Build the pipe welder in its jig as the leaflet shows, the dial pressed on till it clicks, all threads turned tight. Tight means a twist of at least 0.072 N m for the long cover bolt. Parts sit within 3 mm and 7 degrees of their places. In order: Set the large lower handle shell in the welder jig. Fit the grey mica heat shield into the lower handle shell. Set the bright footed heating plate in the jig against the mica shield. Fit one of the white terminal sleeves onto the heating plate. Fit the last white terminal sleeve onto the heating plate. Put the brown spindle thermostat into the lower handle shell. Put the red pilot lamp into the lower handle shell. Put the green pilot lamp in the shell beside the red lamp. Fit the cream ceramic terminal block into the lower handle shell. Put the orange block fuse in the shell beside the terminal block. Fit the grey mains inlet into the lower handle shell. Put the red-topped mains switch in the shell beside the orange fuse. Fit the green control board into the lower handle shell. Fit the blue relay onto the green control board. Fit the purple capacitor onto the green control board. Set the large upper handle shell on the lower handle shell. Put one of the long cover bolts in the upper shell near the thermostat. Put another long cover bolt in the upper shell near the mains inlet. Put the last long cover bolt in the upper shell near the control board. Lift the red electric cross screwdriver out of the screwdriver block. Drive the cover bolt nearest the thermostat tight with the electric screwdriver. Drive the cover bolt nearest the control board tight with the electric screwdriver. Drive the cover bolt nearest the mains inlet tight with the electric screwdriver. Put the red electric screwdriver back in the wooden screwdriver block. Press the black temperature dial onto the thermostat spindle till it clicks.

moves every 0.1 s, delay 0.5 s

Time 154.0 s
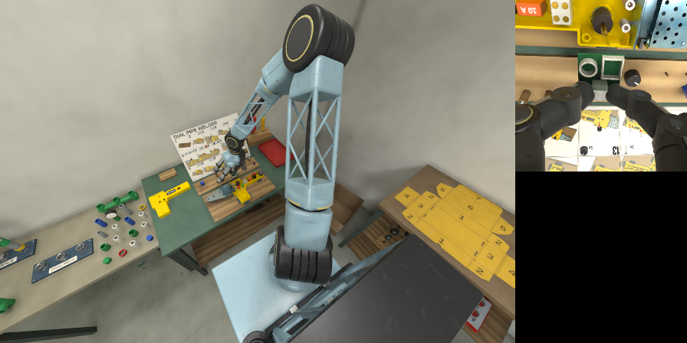C551 R465691408483598513417493444010t500481675i530602674m500514678r470596676e532530362

R508505482
R504518491
R501527497e489510524
R500528499
R500527499
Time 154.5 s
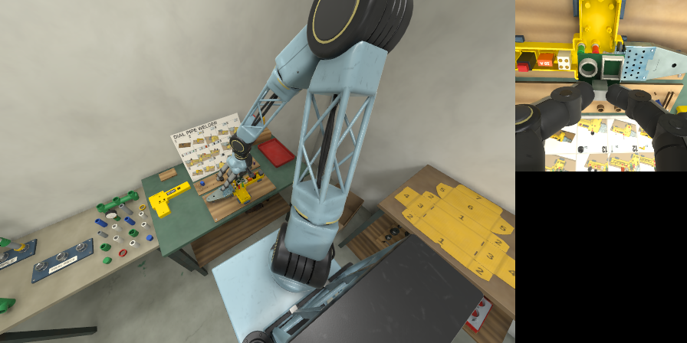C551 R475678387484598513417493445010t500481675i530602674m500514678r470595676e538516340

R499525500
R500523500
R500521500
R500520500
R499518500
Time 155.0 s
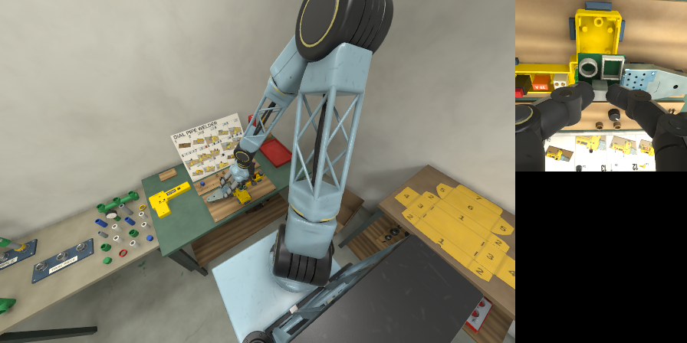C551 R477689383483598512417492445010t500481675i530601674m500514678r470595676e534518344

R500511500
hold
hold
hold
R499505500
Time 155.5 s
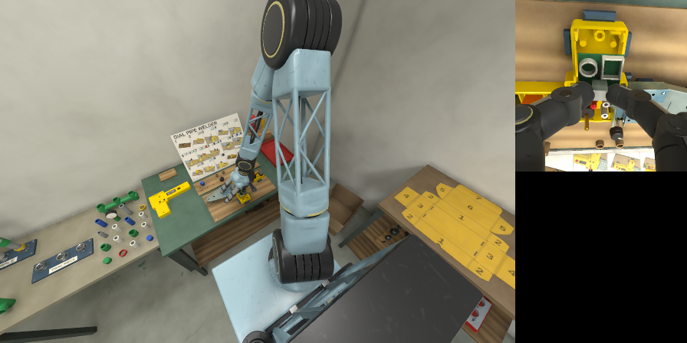C551 R477700383483598511417492445010t500481675i530601674m500514678r470595676e518522351

R500510501
R500510501
R500507501
R501505500
R500504500
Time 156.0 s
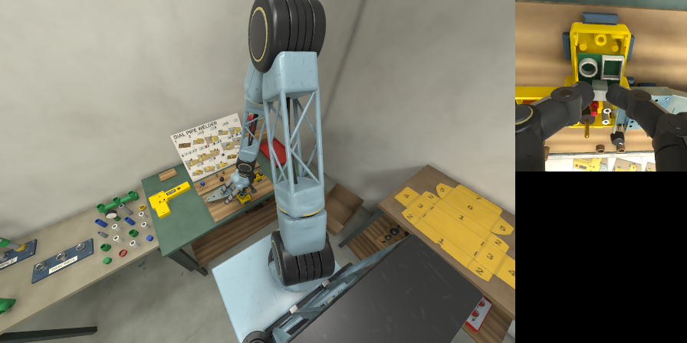C551 R477702383484598512417493445010t500481675i530601674m500514678r470595676e512523352

hold
R500500500
hold
hold
Rt500507497i500503498m500490496
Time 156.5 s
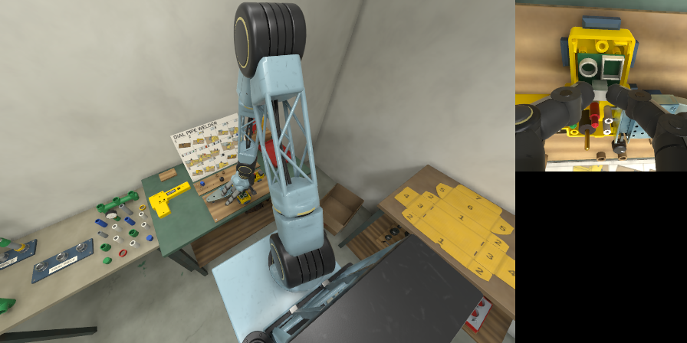C551 R477707384484598512417493445010t500481675i530601674m500514678r470595676e504526353

Rt500499500i500501500m500499500
Rm500501500
Rt500499500
hold
Rt500499500m500501500r500502499
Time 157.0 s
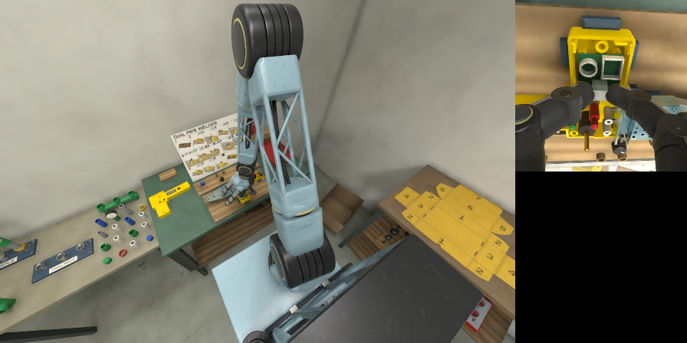C551 R477707384484598512417493445010t500481675i530601674m500514678r470595676e503526353

Rt500498500i500504498m500503500r500505497
Rt500498500
Ri500506496r500508496
Rt500501500i500512492r500516491
Rt500501500r500513492
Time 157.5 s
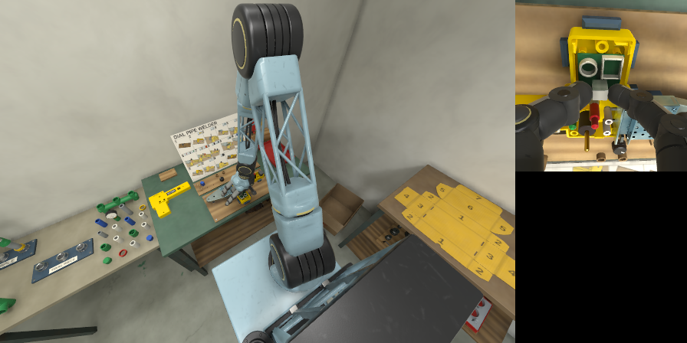C551 R477707384484598512417493445014t500479676i530602674m500517678r470595676e503526353

Ri500510492r500510494
Ri500509493r500509494
Ri500509492r500509493
Rt500499500
R500496500i500508493r500505496
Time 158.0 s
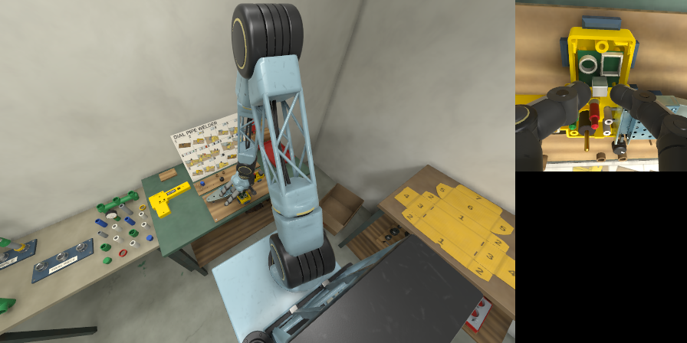C551 R477707384484598512417493445018t500478676i530609669m500519678r470609669e503526353

R500489500i500509492r500505496
R500484500m500501500r500504496
R500482500499499500500t500496500i500505496m500504500
R497481501t500494500m500506500r500503497
R497479502i500501499r500503497e538493495
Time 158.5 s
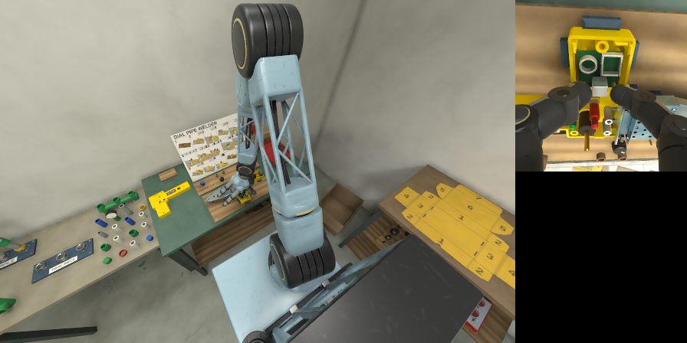C551 R477707384484598512417493445018t500478676i530617663m500519678r470620662e503526353

R492480503499498500500e528495495
R480488505499494499500e518503505
R468495510498491499500m500501500r500503497e511512517
R458499514497488498500e504520527
R451500516496487497500r500503497e498525533
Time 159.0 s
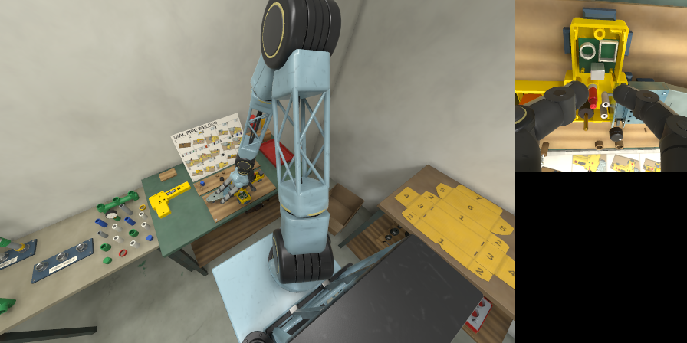C551 R476698384484598511417493444026t500474676i530625657m500524678r470621660e518523352

R448501517496486497500r500503497e492528535
R448501517497486497500e488529534
R448501516497486497500r500503497e483530532
R448501516498486497500r500507494e478531529
R448502516498486497500r500507494
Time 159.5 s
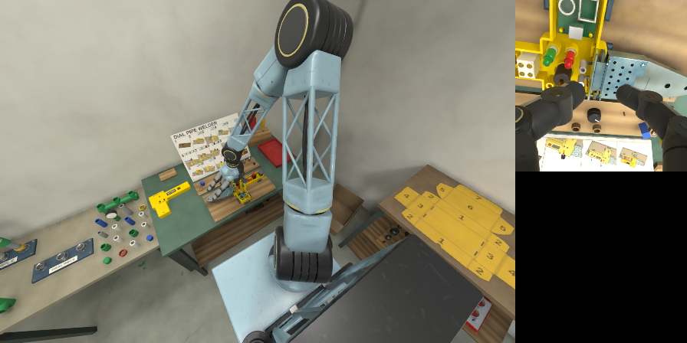C551 R462694388486599506426493433031t500472676i530625657m500526678r470619662e526525356

R451502515498487497500r500508493
R456503514498488497500r500503497
R465507511499490497500
R478515507500494498500
R488521504501497500500
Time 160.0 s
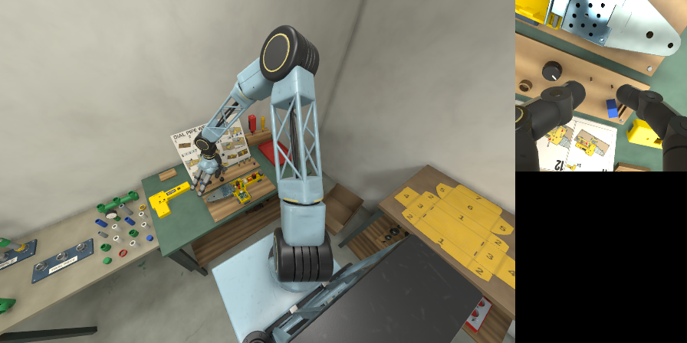C551 R435694397492600497445493417031t500472676i530625657m500526678r470620661e519541373

R496523502
R499518500
R501510499
hold
R501500500500500500500
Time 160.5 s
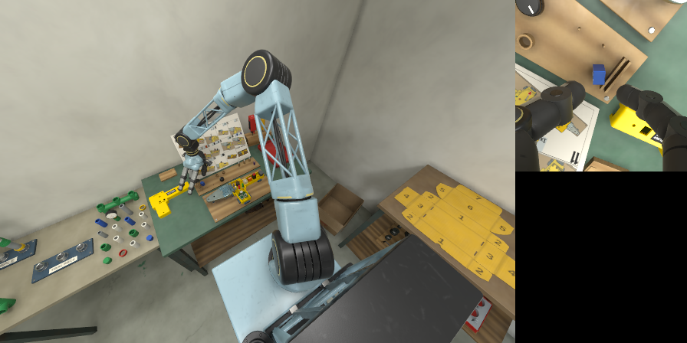C551 R418699403498600493459493409031t500472676i530625657m500526678r470625657e506556383

hold
hold
R500505499t500502500m500497500
R499510499i500499501m500496499r500499501
R499514500t500505499i500497503m500491498r500496504
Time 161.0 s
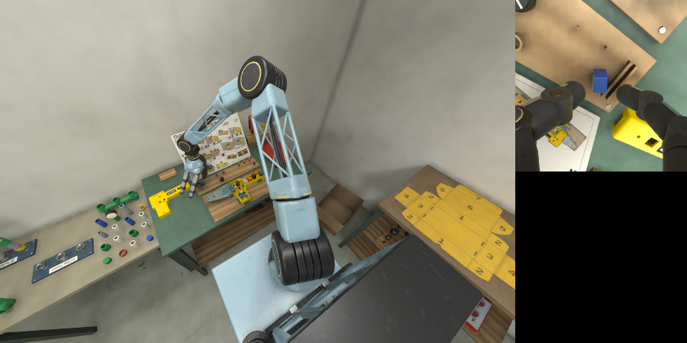C551 R417705403497600494460493409031t500472676i530625657m500526678r470625657e503560385

R500513500t500502500i500500499m500499500r500501500
R500508500t500502499i500500499m500496499r500499500
R500502500t500500501i500502498m500503501r500501498
Ri500503497r500502498
Rm500500501r500504496
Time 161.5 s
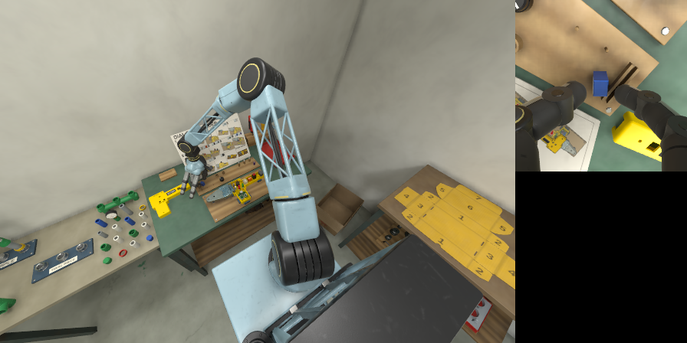C551 R417708403497600493460493409027t500473676i530624657m500523678r470624657e502561386

Rt500504500m500496500
Rt500506500i500504496m500495500
Rm500495500
Rt500505500m500495500
Rt500505500m500495500
Rt500502499m500496499
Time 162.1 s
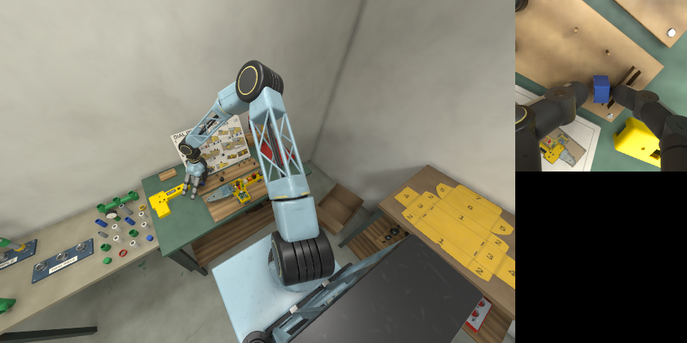C551 R417711403497600493460493409024t500475676i530620661m500522678r470621660e501563387

Rt500506497i500502498m500491496r500502498
Rt500509496i500498502m500486493r500498502
Ri500494504m500486493r500494504
Rt500510496i500493505m500485494r500493505
Ri500493505m500486495r500494505
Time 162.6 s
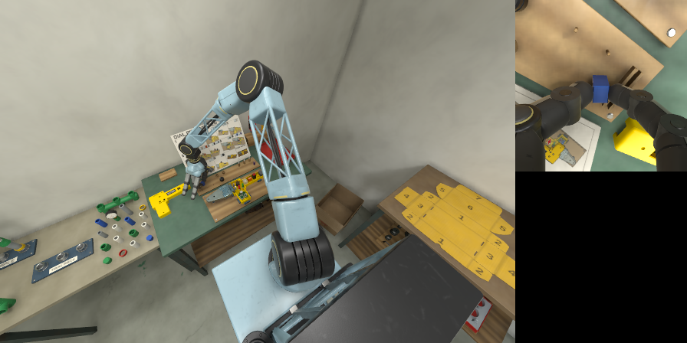C551 R417711403497600493460493409013t500480676i530620661m500517679r470620661e501563387

Ri500492505r500492505
Ri500492505
Ri500493504r500498501
R500498500i500493504r500504497
R500490500
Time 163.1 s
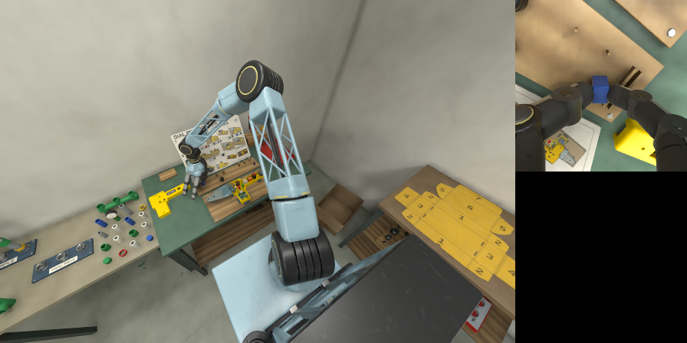C551 R417711403497600493460493409011t500481676i530613666m500515677r470613666e501563387

R501479500i500495502
R504472498500501500500
R510472495500503500500i500497501e516481491
R521479492500506500500i500496501e520479489
R532486488499508500500
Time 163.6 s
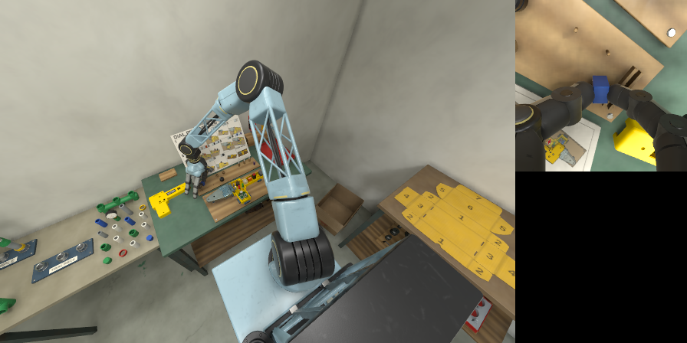C551 R417710403497600493460493409011t500481675i530603673m500515678r470602674e501563387

R542491483499511499500
R547492480499513499500
R550492479499514500500
R551492480499514500500
R551493480499514499500
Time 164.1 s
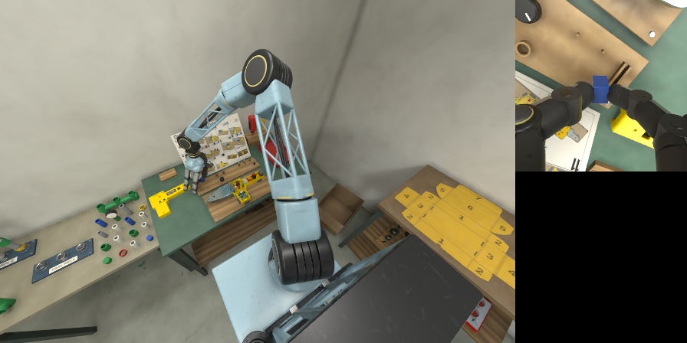C551 R421699401497600494456493410011t500481675i530597675m500515678r470602674e508554382

R550493480499514499500
R549493480499514499500
R549493480499513499500
R545495482499512500500
R538498484499510500500
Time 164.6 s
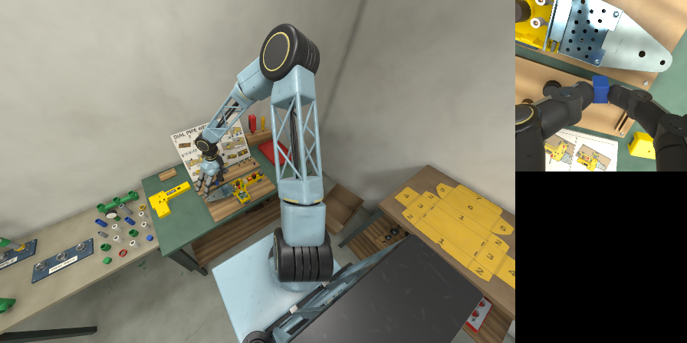C551 R445694391496600494437493423011t500481675i530594676m500515678r470602674e520538371

R526508489499507499500
R514517494499504499500
R505523498e493512516
R502521499e490512516
R500513500e492507510
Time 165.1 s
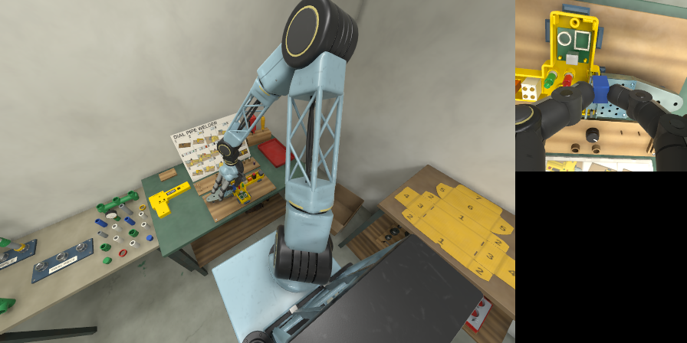C551 R470691381495600495420493440011t500481675i530594676m500515678r470602674e532526357

R500505500e495502504
Re499500500
hold
R499501500
R500506500
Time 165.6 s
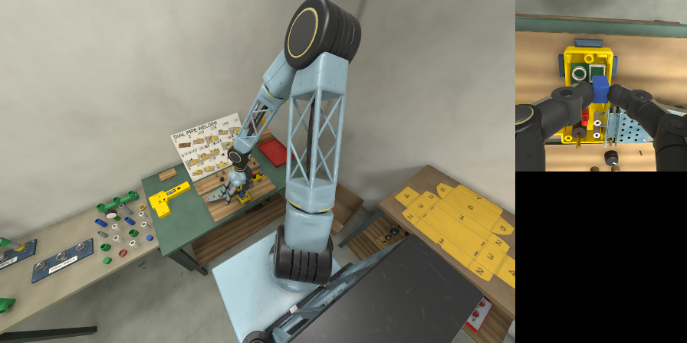C551 R477698377495600494416492446011t500481675i530594676m500515678r470602674e531528359

R500511501
R500512501
R500509500501499500500
R501507500
R500506500
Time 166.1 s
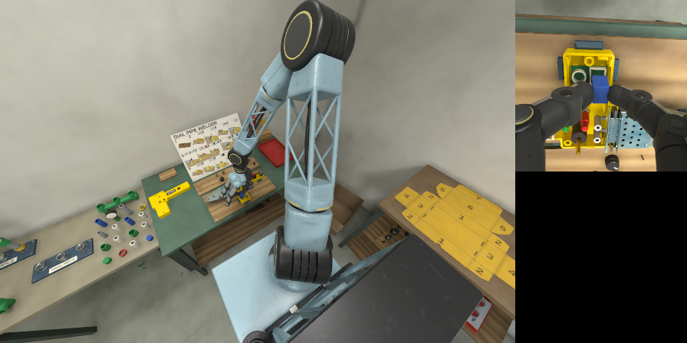C551 R477700378495600494416492446011t500481675i530594676m500515678r470602674e530528360

hold
hold
hold
hold
Rt500507498m500489496r500505497
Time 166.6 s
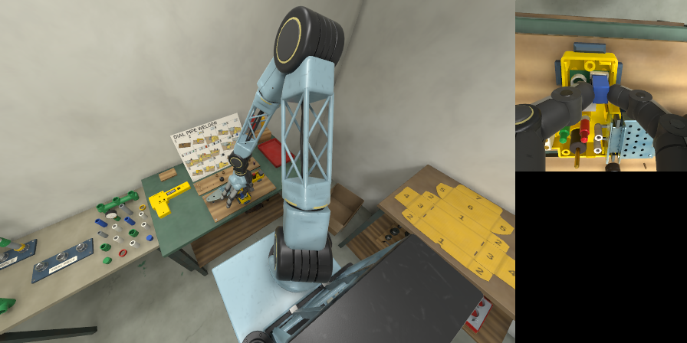C551 R477705378495600495417493445011t500481675i530594676m500515678r470602674e526531363

Rt500502500m500496499r500502499
Rt500499500m500501500r500501500
R500501500r500499501
Rm500501500
Rt500499500
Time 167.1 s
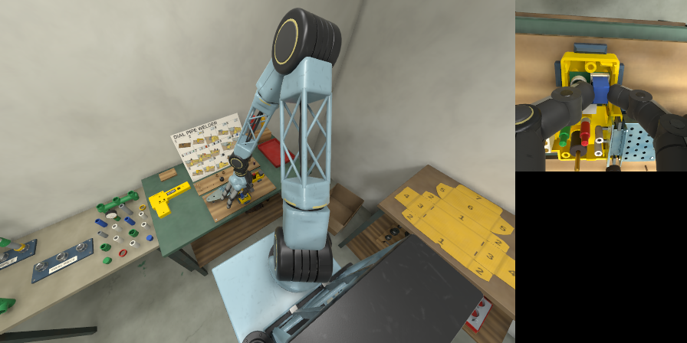C551 R477706378495600495417493445011t500482675i530594676m500515678r470602674e526532364

Rt500497500i500506498m500503500r500504498
hold
hold
Ri500513492r500511492
Ri500516490r500511492
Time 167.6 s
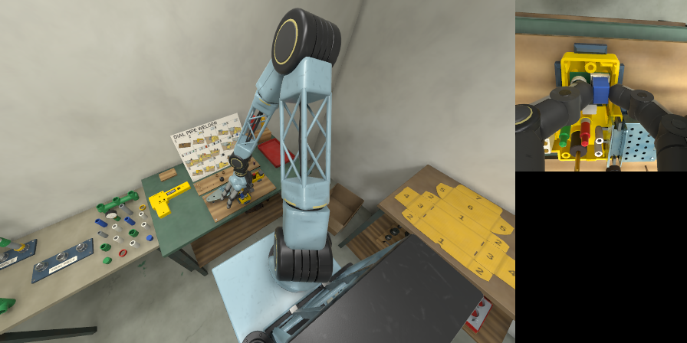C551 R477706378495600495417493445014t500480676i530594676m500517678r470602674e525532364

Ri500516489r500511492
Ri500512491r500512491
Ri500509493
Rr500506495
R500498500i500504497r500503497
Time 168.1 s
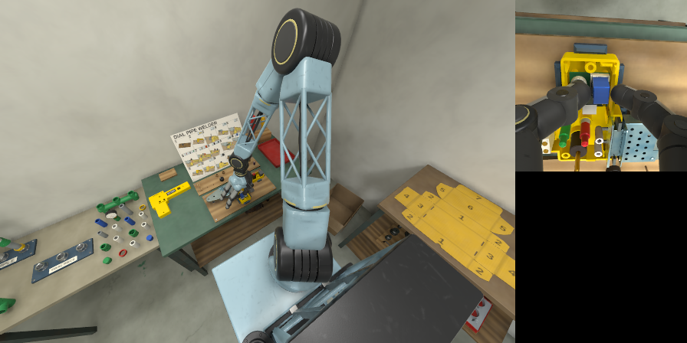C551 R477706378495600495417493445020t500477676i530602673m500520678r470607671e525532364

R500488500i500503498
R500477500t500499500m500502500
R501470503t500496500m500504500
R502470508500499500500
R505479521500497500500
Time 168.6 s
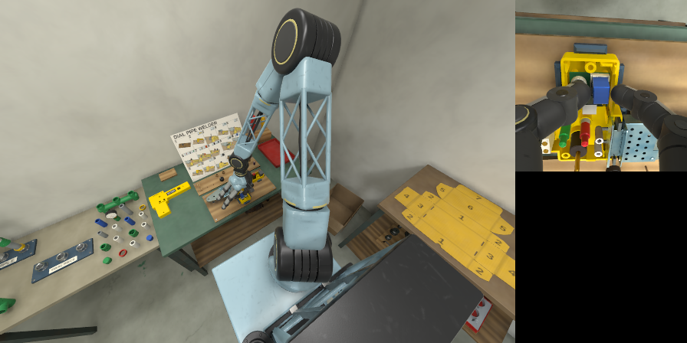C551 R477706378495600495417493445020t500477676i530622659m500520678r470622660e525532364

R509490533500496499500
R512498546500494499500
R513501553501493499500
R514501556502493499500e520520521
R514501555502493499500e518520520
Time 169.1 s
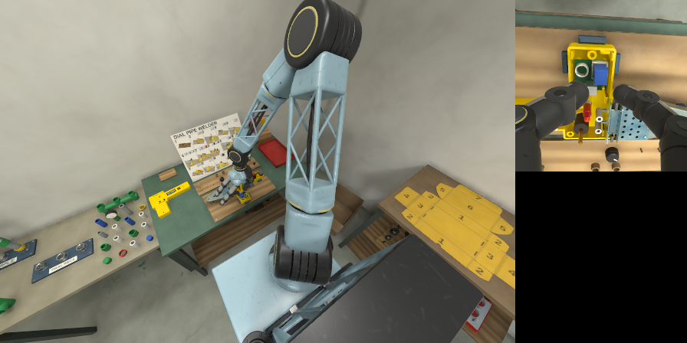C551 R478695379495600495417493445025t500475676i530625657m500523678r470624657e533526357

R514501555502493499500e516521519
R514501555502493499500e513521519
R514501555503493498500e511522518
R514502554503493498500e509522518
R513503549503494499500
